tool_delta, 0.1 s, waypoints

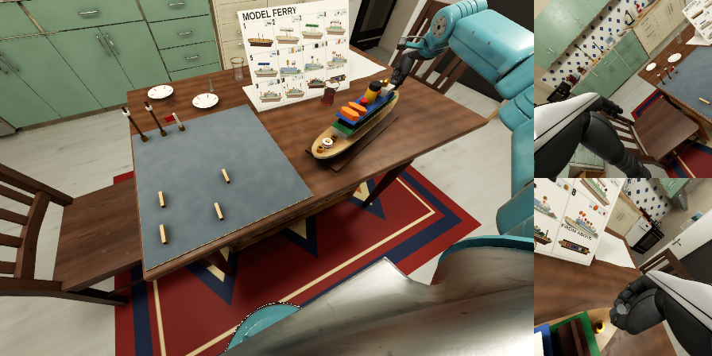R 433 330 627, 1 100 1, 29 -1 96, 11, tips 15 35 124, 24 61 125, 6 61 125. L -464 40 15, 0 100 0, 43 0 -90, 96, tips 15 12 123, 21 -106 124, 4 -106 125. Base. Head -26 54. Camera 440, 0 81 58, 100 0 0

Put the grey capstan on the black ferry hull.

R491504509500500501489t501511497i499494498m500495498 L500500500 B500499500 E501500
